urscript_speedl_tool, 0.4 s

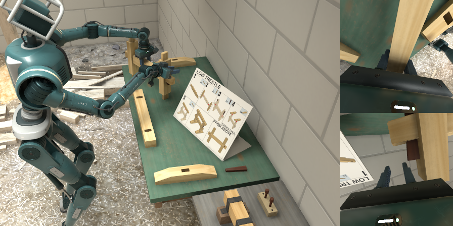R 24 990 1656, 70 33 63, -67 0 74, 33. L -150 1077 1845, 0 100 0, -75 0 -66, 36. Base. Camera 1220, 0 61 79, 100 0 0

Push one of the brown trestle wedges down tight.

speedl(in_tool([-0.007, 0.044, -0.004, 0.00, 0.00, 0.00]), a=5) # right
rq_move(178) # right
speedl(in_tool([0.000, 0.000, 0.000, 0.00, 0.00, 0.00]), a=5) # left
rq_move(255) # left
set_base([0.000, 0.000, 0.000])
